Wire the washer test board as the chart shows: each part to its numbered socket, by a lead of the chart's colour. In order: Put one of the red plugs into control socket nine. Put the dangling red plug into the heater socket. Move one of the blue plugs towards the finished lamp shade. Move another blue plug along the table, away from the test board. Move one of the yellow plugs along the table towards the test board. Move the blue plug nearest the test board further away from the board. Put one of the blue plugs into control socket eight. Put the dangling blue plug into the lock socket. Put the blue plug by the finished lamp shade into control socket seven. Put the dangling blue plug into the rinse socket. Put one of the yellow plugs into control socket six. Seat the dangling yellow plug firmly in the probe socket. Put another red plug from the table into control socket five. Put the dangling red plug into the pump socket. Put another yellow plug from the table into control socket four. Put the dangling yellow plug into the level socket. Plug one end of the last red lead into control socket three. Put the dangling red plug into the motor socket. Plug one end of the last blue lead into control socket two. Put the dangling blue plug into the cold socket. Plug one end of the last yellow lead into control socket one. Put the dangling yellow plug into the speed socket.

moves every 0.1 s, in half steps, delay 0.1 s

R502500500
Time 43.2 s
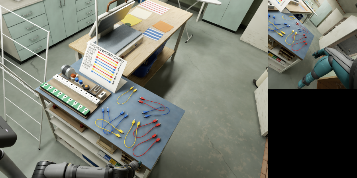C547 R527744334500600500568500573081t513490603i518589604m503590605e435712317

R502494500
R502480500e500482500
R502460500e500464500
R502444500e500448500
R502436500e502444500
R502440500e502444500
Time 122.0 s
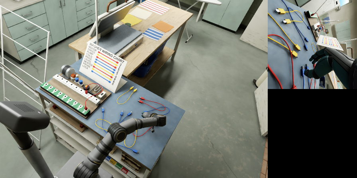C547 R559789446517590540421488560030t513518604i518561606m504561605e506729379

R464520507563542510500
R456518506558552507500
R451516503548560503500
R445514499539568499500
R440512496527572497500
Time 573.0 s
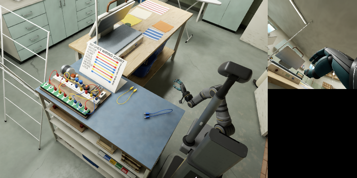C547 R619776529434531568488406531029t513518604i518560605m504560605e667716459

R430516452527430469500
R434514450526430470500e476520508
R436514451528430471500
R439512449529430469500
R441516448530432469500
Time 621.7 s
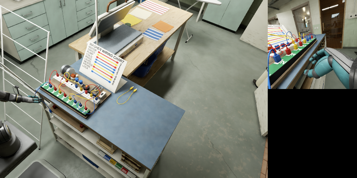C547 R351804482547557567584492447030t513518605i518561605m503561605e314716421

R468664488496498507500
R470664488498500510500
R472658486500500512500
R476650485500500512500
R480624486500500510500e480600517
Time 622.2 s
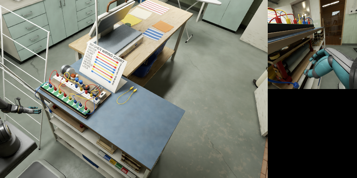C547 R344837480545559566585495447030t513518605i518561605m503561605e304740433

R486598489500500508500
R489566492501500506500
R495542495
R498522498501498504500
hold
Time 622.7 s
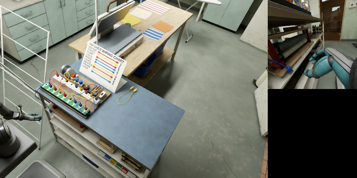C547 R340857478543561567585499447030t513518605i518561605m503561605e301756435

hold
hold
hold
R510500510494486499500t500499500i500501500m500501500
R520500520487470495500
R532502533479450492500
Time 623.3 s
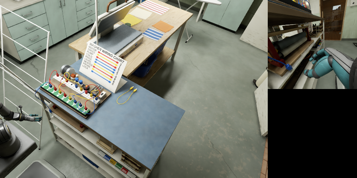C547 R340858478541562567586500449030t513518605i518561605m503561606e301757435

R541500543475438491500
R544502547473432491500
R547500550471428490500
R547500550470426488500
R547502550470426488500
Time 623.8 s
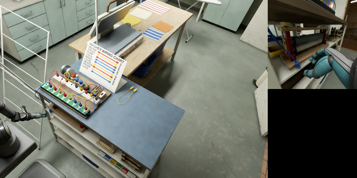C547 R347859486517571568599489487032t513517605i518562605m503562606e300757434

R543506549472432488500
R540510547473440491500
R528520542481454494500
R517530538486468497500
R508534532494482499500
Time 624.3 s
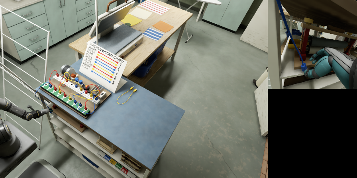C547 R354861496494583555592484534032t513517605i518562605m503562606e303759437

R503532527
R500528518e502534500
R499522514
R498514508
R499508506500500500500
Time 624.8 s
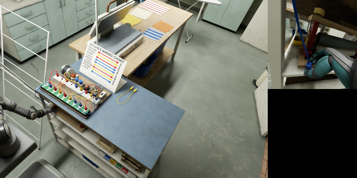C547 R355867501490585552589484542032t513517605i518562605m503562606e307766439

hold
hold
hold
R500502500t500504500i500497500m500498501
Rt500506500i500495500m500496501
Rt500506500i500495500
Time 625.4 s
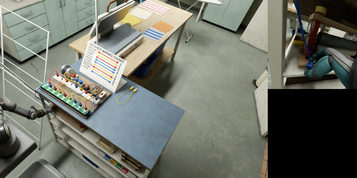C547 R355868502491585553589484542031t513518605i518561605m503561605e306767439

Rt500505500i500495500m500495500
Rt500505500i500495500m500494500
Rt500505500i500495500
Rt500505500i500495500m500494500
Rt500500499i500499500m500493500
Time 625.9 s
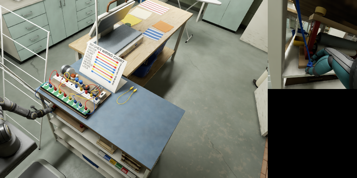C547 R355868502491584553589483542017t513526605i518554606m504558606e306767439

Rt500500499m500493499
Rm499493499
Rm499493499
Ri500497499m500499499
Rt501509498i499493498m500499499
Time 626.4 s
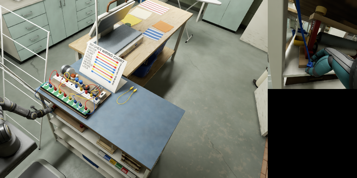C547 R355868502491585552589484542015t513525605i518553606m503551606e306767439

Rt501516495i499490497m500497498
Rt501519494i499489496m500495498
hold
Ri500488496
hold
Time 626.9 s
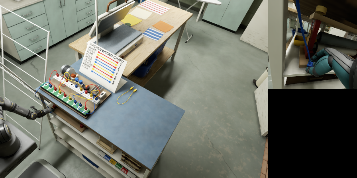C547 R355868502490585552589484542012t513527604i517551605m503552605e306767439

hold
R495494483
R488486465
R478478445
R474472434
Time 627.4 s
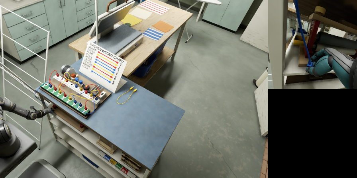C547 R354868500490585552589484542012t512527604i519551605m503552605e306766438

R475466430504506503500
R476456436507514505500
R483440452517528509500e467446469
R490424469524542515500e470438466
R500404482531554518500e480426466
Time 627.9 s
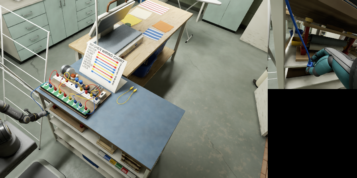C547 R349860487492582556592485536012t512527604i519551605m503552605e299757434

R504388489535562519500
R509370487535566517500
R511356486532568514500
R516344483526564511500
R520336480519560508500
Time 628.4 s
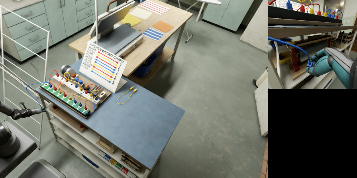C547 R350837485510567573600493494012t512527604i519551605m503552605e298738426

R527332479511554504500
R532330480504550503500
R538330483500544502500
R542330486498540502500
R547330489496536501500
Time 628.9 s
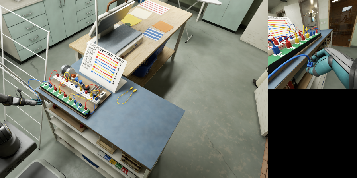C547 R355803480534562571590499457012t512527604i519551605m503552605e314711414

R552332494496534501500
R558336505495530503500
R563346523495524503500
R569370554
R573400586498506502500e493512533
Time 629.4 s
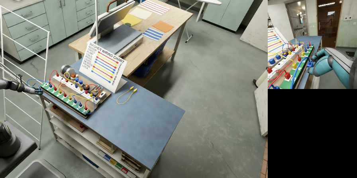C547 R365770479547565560579499439012t511527604i519551605m503552605e330701401

R575442617498494500500t504517494
R573480637498486498500
R570512644501478496500
R563534639502474498500
R551550614502476498500
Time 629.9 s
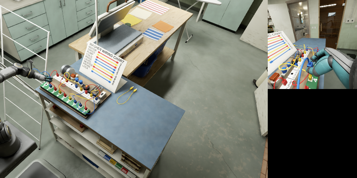C547 R379759501545567559580498441012t512527604i519551605m503552605e327706414

R539560583502482498500
R526568552
R517574530502494500500
R511574516e490534533
R508570510
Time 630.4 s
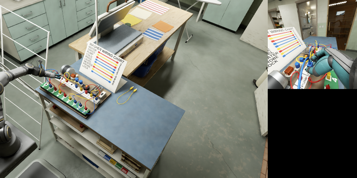C547 R386771518539566564586498450012t512527604i519551605m503552605e328716428

R507560507
R507548507
R505532505
R504518503
hold
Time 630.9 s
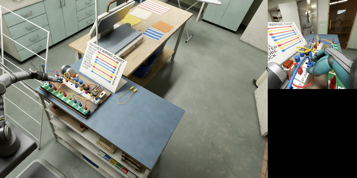C547 R387783520539566565587498450012t512527604i519551605m503552605e327722432

R502502498
hold
hold
hold
hold
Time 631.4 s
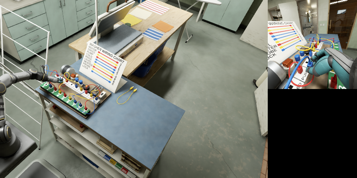C547 R387784520538566565587498450012t512527604i519551605m503552605e327722433

R516500499502502502500
R533504500502504502500
R551506500503506505500
R561508502503508507500
R562506504t502518494i498488496m501493498
R557506509501506504500
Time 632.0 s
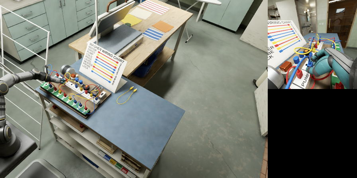C547 R393785520539566564585501448012t512527604i519551605m503552605e330723434

R551506512
R544506513
R537506511502500500500
R529504510
R519502506
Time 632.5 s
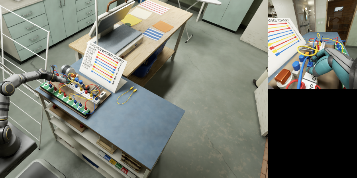C547 R403786523539566564584502446012t512527604i517551606m504552606e336727438

R511500504
hold
hold
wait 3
R502506500498500500500
R502514500496500497500
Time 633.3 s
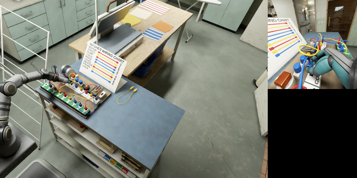C547 R405787524539566564584503446012t512527604i517551606m504552606e337728438

R502520500
R500520500496500497500
R500518498
R500516498
R502512498
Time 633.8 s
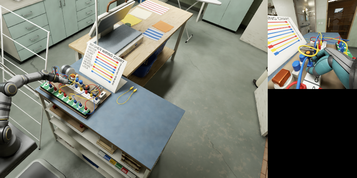C547 R405790524540567563584500446012t512527604i517551606m504552606e337731440

R502508498
hold
hold
hold
R502502500
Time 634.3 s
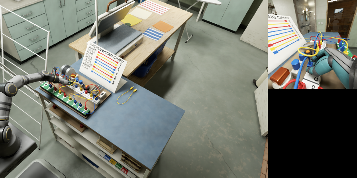C547 R405792524540567562584500446012t512527604i517551606m504552606e337731440

hold
hold
R500508500t504527488i499481492m500489495
R498516502t505535482i499476488m500486493
R497522504t505535481i501475488e492516509
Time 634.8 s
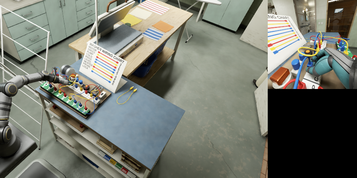C547 R405792524541567562584500446011t512527604i515551605m504551606e337731440

R495526505
R495526505t505535481
R495530505
R495528507
R494520509
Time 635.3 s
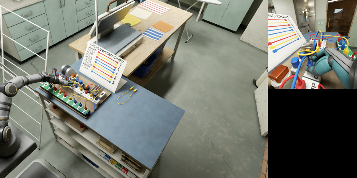C547 R405795524541566562584500445011t514528604i518551606m504552606e336734442

R496518507
R499518506
R499512504
R500508502
R502500500
R502496500
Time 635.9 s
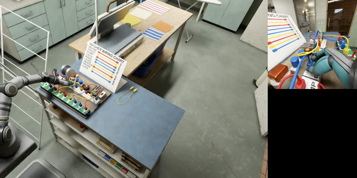C547 R405795524541566563584499445010t514529604i518551606m504552606e336734441

R502494500
hold
R502496498
hold
hold
hold
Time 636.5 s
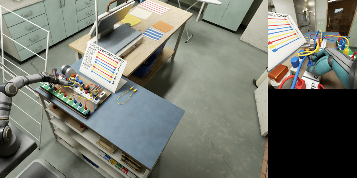C547 R405795524540567562584500446011t513528604i518551606m503552606e336733441

Rt504532484i499477489m501487494
Rt502516493i499489495m500496497
Rt500497500i500504499m500505499
Rt500490501i501509500m499509500
Rt500489501i501510500m500509500
Ri501507500m500505500
Rt500497500i500502500m500501500
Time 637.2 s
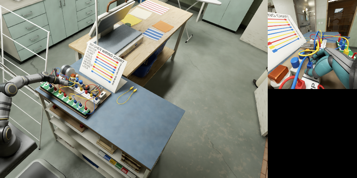C547 R405794523540567562584500446029t513519605i518560605m503561605e336733441

hold
Rt500501500i500499500
hold
R499496496
R492492486
R484482477
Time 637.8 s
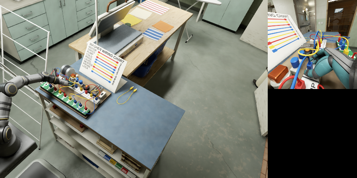C547 R405794523540567562584500446030t513518605i518561605m503561605e336733441

R474474466
R467462463
R461450462
R460434464
R464418466e481446449
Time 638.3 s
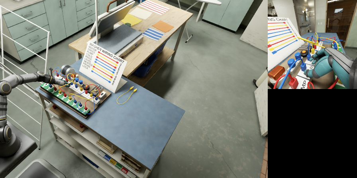C547 R399788517540567563584500446030t513518605i518561605m503561605e332725436

R470404474e488448449
R476394477
R485398483
R489414486
R494436491
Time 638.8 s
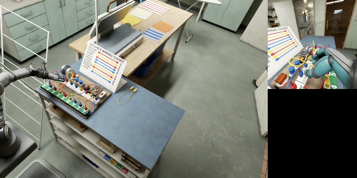C547 R393768512540567563584500446030t513518605i518561605m503561605e330714425

R495458495
R499474496
hold
R502494498
hold
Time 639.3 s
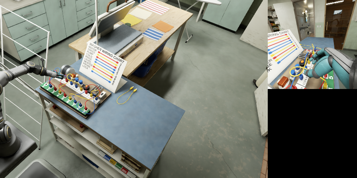C547 R392761511540567563584500446030t513518605i518561605m503561605e331711421

hold
hold
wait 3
B500499500
B501496500
B502492500
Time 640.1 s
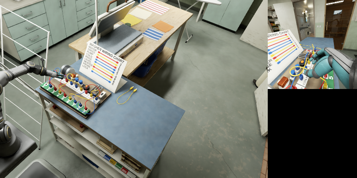C547 R392761511540567562584500446030t513518605i518561605m503561605e331711421

B502487500
B503482500
B504477500
B505472500
B506468500
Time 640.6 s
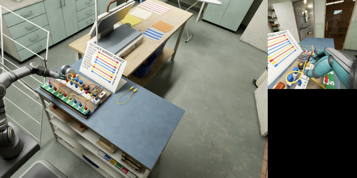C547 R399761508540567563584500446030t513518605i518561605m503561605e338711419

B507464501
B508460501
B508456500
B509452500
B509448500
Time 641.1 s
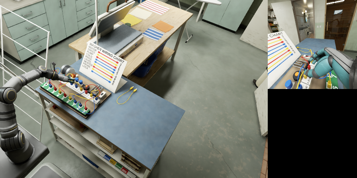C547 R416761502540567563584500446030t513518605i518561605m503561605e356711412

B510444501
B511441501
B512438501
B512435500
B512432500
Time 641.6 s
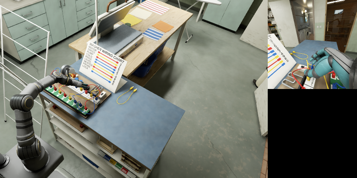C547 R443761492540567563584500446030t513518605i518561605m503561605e383711402

B513429500
B513427501
B514426501
B514424501
B514422500
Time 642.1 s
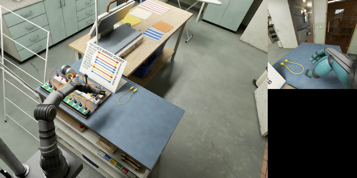C547 R477761479540567563584500446030t513518605i518561605m503561605e416711389

B514421500
B515421500
B515420501
B515420501
B514420501
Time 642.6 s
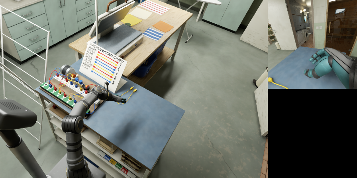C547 R514761465540567563584500446030t513518605i518561605m503561605e454711374

B514420500
B514420500
B515421501
B515423501
B514425501
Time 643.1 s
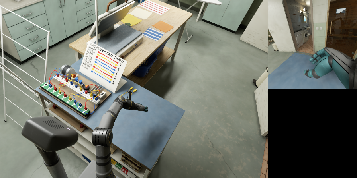C547 R553761450540567563584500446030t513518605i518561605m503561605e492711360

B513426500
B513427500
B513430500
B513433501
B512435501
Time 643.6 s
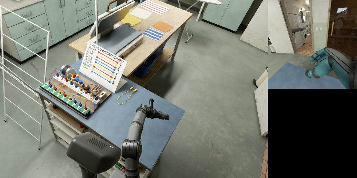C547 R588761437540567563584500447030t513518605i518561605m503561605e528711347

B511438501
B511441500
B510445500
B510448500
B509452501
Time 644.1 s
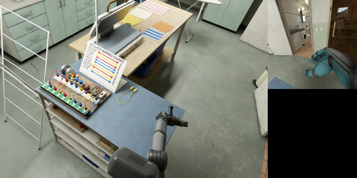C547 R617761426540567563585500447030t513518605i518561605m503561605e557711336

B508456501
B507460500
B506464500
B506469500
B505474500
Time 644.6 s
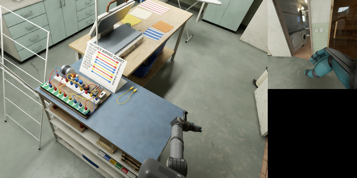C547 R637761418540567563585500447030t513518605i518561605m503561605e578711328

B504478500
B503482500
B503487500
B502492500
hold
